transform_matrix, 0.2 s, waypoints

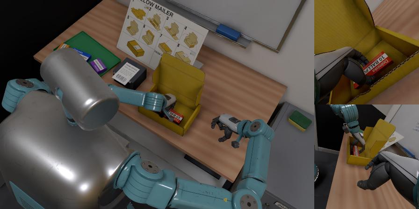R 497 -311 880, -15 21 -97, 52 85 11, 28, tips 15 17 124, 15 77 125, 7 43 74. L 519 -67 784, 0 0 -100, -100 -4 0, 40, tips 15 -20 124, 21 -75 125, 4 -75 125. Base. Camera -170 -417 1991, 48 28 -83, 56 -82 4
right matrix: -0.843 0.517 -0.148 0.497 0.484 0.849 0.211 -0.311 0.234 0.106 -0.966 0.880; gripper: 0.028; thumb: 0.015 0.017 0.124; index: 0.015 0.077 0.125; middle: 0.007 0.043 0.074
left matrix: 0.039 -0.999 -0.001 0.519 -0.999 -0.039 0.001 -0.067 -0.001 0.001 -1.000 0.784; gripper: 0.040; thumb: 0.015 -0.020 0.124; index: 0.021 -0.075 0.125; middle: 0.004 -0.075 0.125
base: 0.000 0.000 0.000

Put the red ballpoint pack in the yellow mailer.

right index: 0.016 0.076 0.125
left matrix: 0.038 -0.999 -0.001 0.518 -0.999 -0.038 0.001 -0.068 -0.001 0.001 -1.000 0.784; gripper: 0.026; thumb: 0.014 -0.029 0.122; index: 0.021 -0.069 0.124; middle: 0.004 -0.072 0.123
